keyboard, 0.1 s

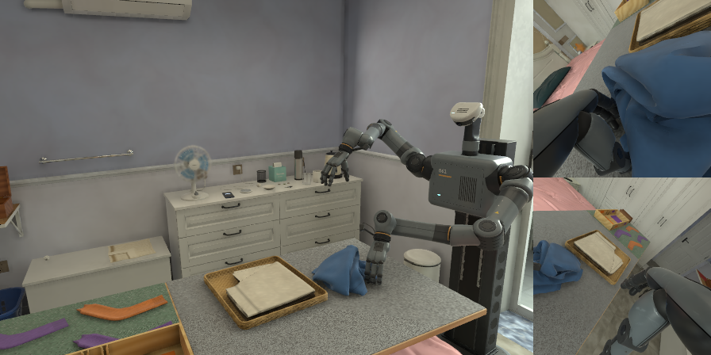R 311 389 1592, 0 100 0, -85 0 -53, 96, tips 17 -13 122, 29 106 124, 6 107 125, -18 107 121. L 387 691 1264, 0 100 1, 47 -1 88, 47, tips 17 -14 124, 26 -78 124, 6 -78 124, -15 -78 121. Base. Camera 1541, -1 22 97, 100 3 0

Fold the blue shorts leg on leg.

L> x19 index 0 3 0 middle 0 3 0 ring 0 3 0
